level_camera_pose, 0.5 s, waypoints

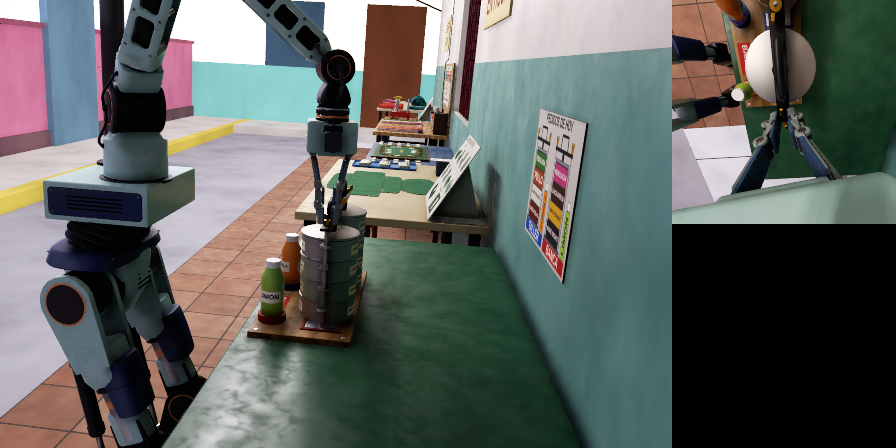R -1 287 1200, 0 100 1, 100 0 7, 14. Base. Camera 548, 1 25 97, 100 -5 0
R500572550500600501600500507014 B500500500

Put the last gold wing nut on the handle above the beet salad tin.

R500573550499600501551501414001
